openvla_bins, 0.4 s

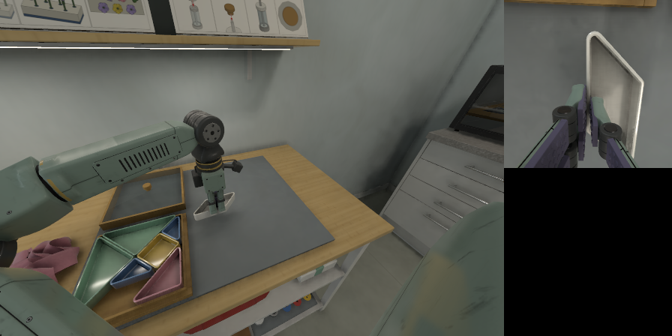R -107 115 509, 0 82 57, -39 -52 76, 3. Base. Camera 472, 0 -83 -56

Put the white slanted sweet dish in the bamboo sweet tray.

85 155 77 128 130 129 0 128 128 128
